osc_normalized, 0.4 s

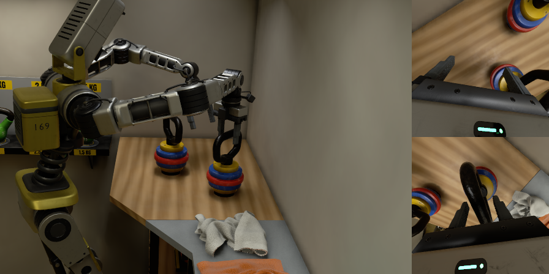R 525 -209 207, 0 0 -100, 33 -94 0, 55. L 559 37 181, 15 -35 -92, -92 -40 0, 110. Base. Camera -365 -1614 813, 47 82 -34, 88 -48 6

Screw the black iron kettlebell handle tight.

[-0.077, -0.099, 0.344, 0.000, 0.000, 0.000, 0.00, 0.000, 0.000, 0.000, 0.000, 0.000, 0.000, -1.00, 0.000, 0.000, 0.000]
